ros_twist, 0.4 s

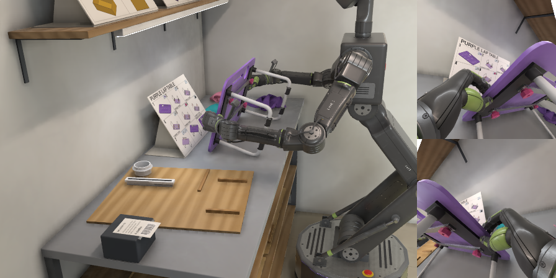R 568 -254 166, 9 94 -33, 96 0 27, 3, tips 16 37 124, 25 54 125, 7 54 125, -10 40 59, -21 40 54. L 570 242 168, 8 -94 -33, -96 1 -27, 3, tips 15 -38 124, 25 -55 125, 7 -55 125, -9 -40 58, -21 -40 52. Base. Camera 33 1855 742, 32 -88 -36, -95 -32 -5

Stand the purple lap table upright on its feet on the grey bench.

right_twist: {linear: {x: 0.002, y: 0.000, z: 0.070}, angular: {x: 0.01, y: -0.36, z: 0.02}}
right_gripper: {position: 0.000}
right_thumb: {thumb_x: 0.000, thumb_y: 0.000, thumb_z: 0.000}
right_index: {index_x: 0.000, index_y: 0.000, index_z: 0.000}
right_middle: {middle_x: 0.000, middle_y: 0.000, middle_z: 0.000}
right_ring: {ring_x: 0.000, ring_y: 0.002, ring_z: -0.003}
right_little: {little_x: -0.001, little_y: 0.002, little_z: -0.005}
left_twist: {linear: {x: 0.002, y: -0.001, z: 0.072}, angular: {x: 0.00, y: -0.34, z: 0.01}}
left_gripper: {position: 0.000}
left_thumb: {thumb_x: 0.000, thumb_y: 0.000, thumb_z: 0.000}
left_index: {index_x: 0.000, index_y: 0.000, index_z: 0.000}
left_middle: {middle_x: 0.000, middle_y: 0.000, middle_z: 0.000}
left_ring: {ring_x: -0.002, ring_y: -0.002, ring_z: -0.001}
left_little: {little_x: -0.001, little_y: -0.004, little_z: -0.004}
cmd_vel: {linear: {x: 0.000, y: 0.000}, angular: {z: 0.000}}
